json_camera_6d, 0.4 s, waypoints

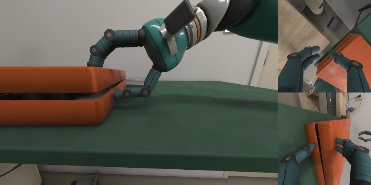R -55 -26 177, -85 52 8, -52 -84 -15, 52, tips 0 -34 145, 12 35 147, -12 36 146. L -549 -157 260, 0 97 24, 79 -15 60, 25, tips 0 22 145, 12 -20 147, -12 -20 147. Base. Head 12 14. Camera 981, 0 -97 -25
{"right": {"position": [-0.055, -0.026, 0.177], "rotation": [0.005, 0.167, -0.986, -0.522, -0.841, -0.145], "gripper": 0.052, "thumb": [0.000, -0.034, 0.145], "index": [0.012, 0.035, 0.147], "middle": [-0.012, 0.036, 0.146]}, "left": {"position": [-0.549, -0.157, 0.260], "rotation": [-0.617, -0.185, 0.765, 0.787, -0.146, 0.599], "gripper": 0.025, "thumb": [0.000, 0.022, 0.145], "index": [0.012, -0.020, 0.147], "middle": [-0.012, -0.020, 0.147]}, "base": [0.000, 0.000, 0.000], "head": [0.202, 0.248]}

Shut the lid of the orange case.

{"right": {"position": [-0.055, -0.019, 0.178], "rotation": [0.004, 0.164, -0.986, -0.528, -0.837, -0.142], "gripper": 0.037, "thumb": [0.000, -0.034, 0.145], "index": [0.012, 0.031, 0.147], "middle": [-0.012, 0.029, 0.146]}, "left": {"position": [-0.549, -0.157, 0.261], "rotation": [-0.617, -0.184, 0.765, 0.787, -0.146, 0.599], "gripper": 0.025, "thumb": [0.000, 0.021, 0.145], "index": [0.012, -0.020, 0.147], "middle": [-0.012, -0.021, 0.147]}, "base": [0.000, 0.000, 0.000], "head": [0.202, 0.248]}
